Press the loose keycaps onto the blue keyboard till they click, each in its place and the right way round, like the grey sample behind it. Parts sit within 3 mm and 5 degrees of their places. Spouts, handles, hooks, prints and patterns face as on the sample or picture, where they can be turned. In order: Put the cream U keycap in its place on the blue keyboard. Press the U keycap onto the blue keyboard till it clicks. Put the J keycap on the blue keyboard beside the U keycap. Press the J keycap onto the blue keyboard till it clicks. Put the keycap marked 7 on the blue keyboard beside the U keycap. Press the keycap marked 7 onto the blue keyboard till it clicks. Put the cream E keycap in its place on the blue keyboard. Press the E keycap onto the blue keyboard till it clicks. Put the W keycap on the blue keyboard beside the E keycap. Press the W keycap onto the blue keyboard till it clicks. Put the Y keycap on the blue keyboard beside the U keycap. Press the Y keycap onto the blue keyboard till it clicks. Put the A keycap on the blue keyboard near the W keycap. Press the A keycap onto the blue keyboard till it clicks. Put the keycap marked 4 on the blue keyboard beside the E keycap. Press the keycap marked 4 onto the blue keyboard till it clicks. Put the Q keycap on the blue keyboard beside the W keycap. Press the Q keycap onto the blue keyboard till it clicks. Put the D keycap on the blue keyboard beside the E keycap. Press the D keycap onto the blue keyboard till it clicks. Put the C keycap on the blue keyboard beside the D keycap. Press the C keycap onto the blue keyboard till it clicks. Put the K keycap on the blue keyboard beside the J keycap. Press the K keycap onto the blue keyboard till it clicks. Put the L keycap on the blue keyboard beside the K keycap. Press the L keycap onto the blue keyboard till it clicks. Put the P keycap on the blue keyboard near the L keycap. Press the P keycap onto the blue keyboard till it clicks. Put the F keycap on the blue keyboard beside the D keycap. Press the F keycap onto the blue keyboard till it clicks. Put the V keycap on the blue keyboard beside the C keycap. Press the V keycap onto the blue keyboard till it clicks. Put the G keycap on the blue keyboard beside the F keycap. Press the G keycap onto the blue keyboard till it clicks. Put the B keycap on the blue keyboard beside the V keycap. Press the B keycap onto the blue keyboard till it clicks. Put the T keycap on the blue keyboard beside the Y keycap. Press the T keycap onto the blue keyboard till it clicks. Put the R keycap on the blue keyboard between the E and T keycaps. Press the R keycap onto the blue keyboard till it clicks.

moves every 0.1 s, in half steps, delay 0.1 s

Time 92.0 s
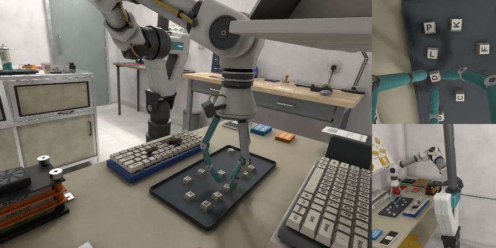C519 R529566355504600496477505597025t500481700i516509699m484510700e448462389

R499520501499500499500
R499516501
hold
hold
hold
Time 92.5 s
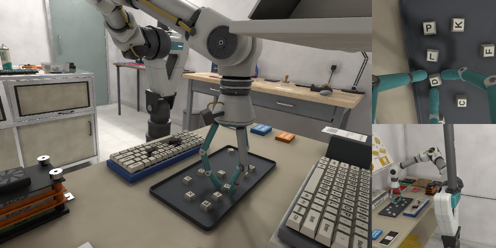C519 R529570355505600496477505597025t500481700i516509699m484510700e448463389

R500498503t500505500i496498500m504497500
hold
Rt500505500i496498500m504497500
Rt500505500i496497500m505497500
Rt500501500i499499500m502499500
Rt500501499i498499499m502499499
R498496504
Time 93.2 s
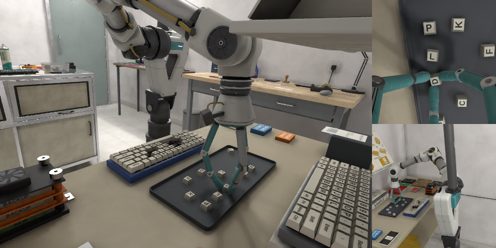C519 R529570355505600496477505597016t500486700i513508700m488507700e448463389

R498490504
R498478504
R498462504
R494452514
R484446528500502500500
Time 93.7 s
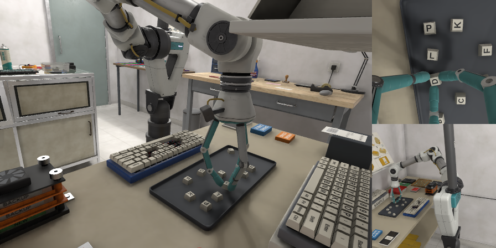C519 R529565355505600496477505597016t500486699i513508699m488507700e446461390

R472452550501506501500
R458462573503508503500
R444476596503510503500e436486512
R434488611503512503500e426492513
R428496620504514504500e423498513
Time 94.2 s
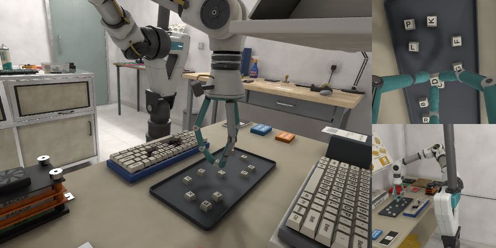C519 R521558367504600496481504598016t500486699i513508699m488507700e435456393

R426500624504514504500
R429502624504514504500
R430506620504512504500
R438506607506512503500
R447508588506510503500
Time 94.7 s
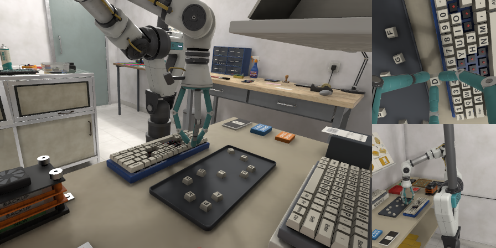C519 R505559395502600498492502600016t500486699i513508699m488507700e421455397

R463506563503508503500i499499499e467516503
R477504540503506503500
R490502522
R497500511
hold
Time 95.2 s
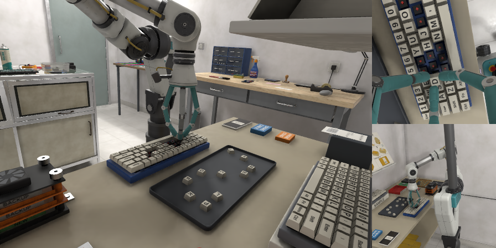C519 R500561404500600500496500600016t500486699i513508699m488507700e417456398

hold
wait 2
R501502501500498500500
R503506500500496500500
R501508499
Ri499499500m501499499
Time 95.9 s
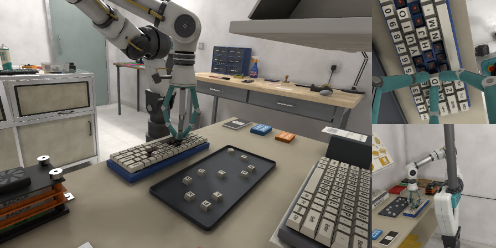C519 R500561404500600500494500600016t500486699i513508699m488507700e418456397

Rt500501500m500499500
Rt500499500i501500500m499500500
Rt500498500i501501500m499501500
Rt500498500i502501500m498501500
Rt500498500i502501500m497502500
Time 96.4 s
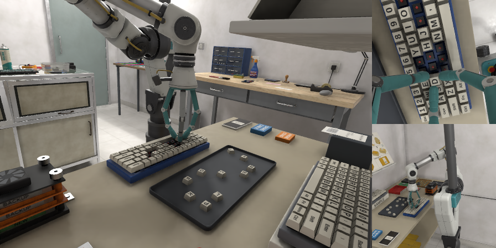C519 R500562403500600500494500600018t500484699i514508699m487507700e418457397

Rt500498500
hold
R501496504
R501492504
R500488503
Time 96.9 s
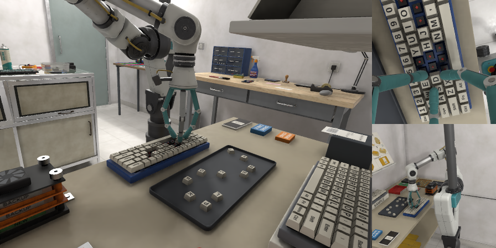C519 R500562403500600500494500600023t500482699i516509699m484509700e418456397

R500490503
hold
hold
R500498506t500503500i498499500m503498500
R498498507t500505500i496498500m505497500
hold
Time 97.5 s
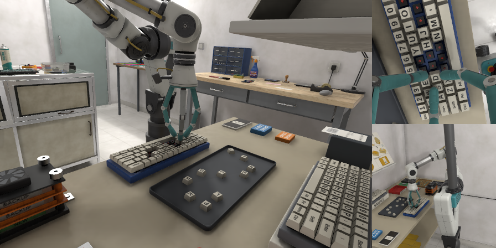C519 R500561404500600500494500600016t500486699i513508699m488507700e417456398

Rt500505500i496498500m505497500
R500500503t500505500i496498500m505497500
R500502503t500505500i496498500m505497500
R500506503t500505500i496498500m505497500
R500508503t500505500i496498500m505497500
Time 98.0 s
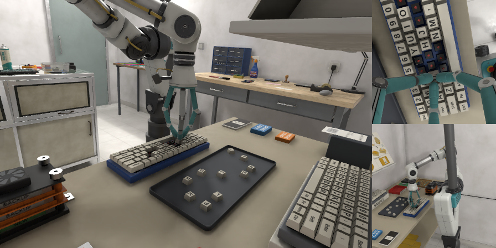C519 R500562404500600500494500600003t500493699i508505699m494503700e417456397

R500514503t500505500i496498500
R500520503i496497500
R500528503t500502499i499499499
R499536501t500502499i498499499m503498499
R499536501
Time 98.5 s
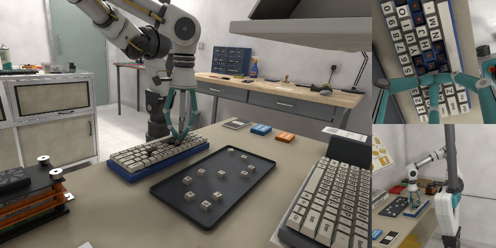C519 R501563404501600500494500600000t500494699i507504699m496503699e419456397

hold
hold
hold
R497510503
R499490501
R500482497t500499501i500500501m499500501
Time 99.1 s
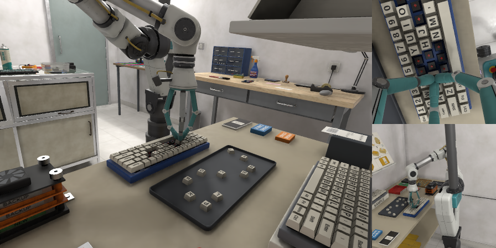C519 R501563404500600500494500600000t500494699i507504699m496503699e418456397

R508480490t500492500i506503500m493504500
R522476477t500488500i509505500m489506500
R540478458t500489500i509505500
R557484435500502500500m494503500
R569492418500504500500
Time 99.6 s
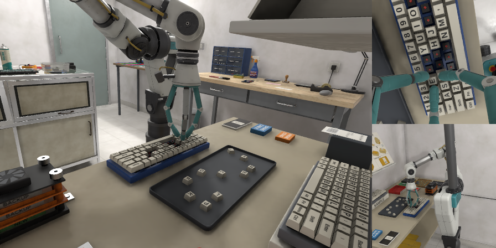C519 R506559397500600501494499600024t500481700i516509699m485509700e423454397

R577502409499504499500e575502481
R580510406497504500500e580510478
R577518409497504500500
R572526416499504499500
R560528429499504499500
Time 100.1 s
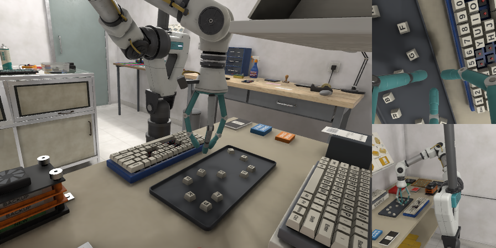C519 R520561379499600501497499600025t500481700i517509699m484509699e441454393

R548528446
R528520469
R513512485499502499500
hold
hold
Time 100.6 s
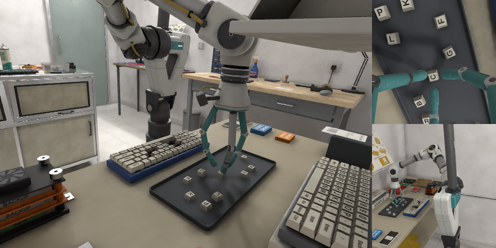C519 R528566369500600501499499600025t500481700i517509699m484509699e448457391

R500498503
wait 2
R500508503
R499518501
R499520501
R500516500
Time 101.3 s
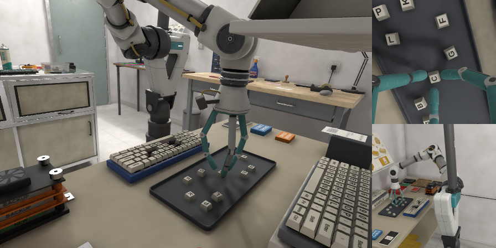C519 R528569369500600500499500600025t500481700i517509699m484509699e449458391

hold
hold
hold
Rt500503500i498499500m502499500
Rt500505500i496498500m504498500
Rt500505500i496498500m504498500
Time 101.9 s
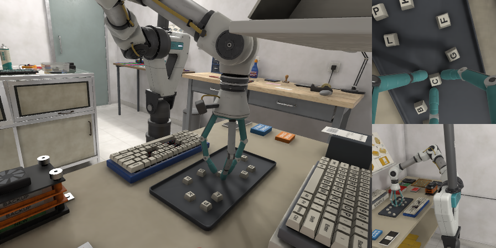C519 R528570369500600500499500600021t500484700i515508699m486508699e449459391

Rt500505500i496498500m504498500
Rt500505500i496498500m504497500
Rt500502499i498499499m502499499
Rt500501499
R498494504
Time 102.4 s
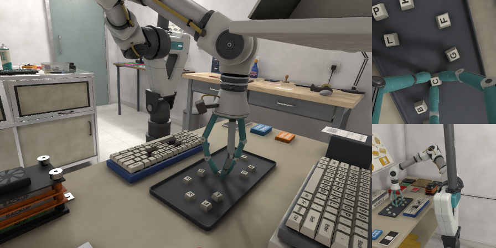C519 R528570369500600500499500600016t500487700i513508699m488507699e449459391

R498486504
R498470504
R495458507
R483448520
R467448538500498500500e451484509
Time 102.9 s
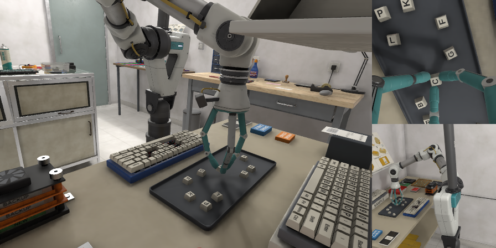C519 R527564370500600500499500600016t500486700i513508699m488507699e447456392

R445456561e429488511
R427470580e412492513
R413486595500498500500e402500514
R407496603500496500500i499498500e397508515
R404502606e397520515
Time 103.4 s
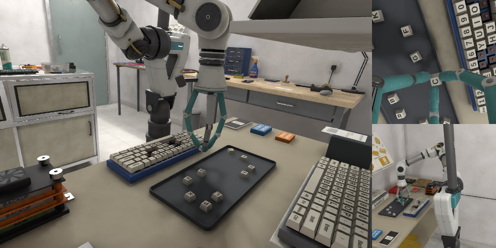C519 R511559388501600500497500600016t500486700i513507699m488508699e429454395

R407506603e403528515
R419506592501498501500e416534514
R434506576i498499499e432534511
R455504552500498503500e454528506
R474502531e473518503
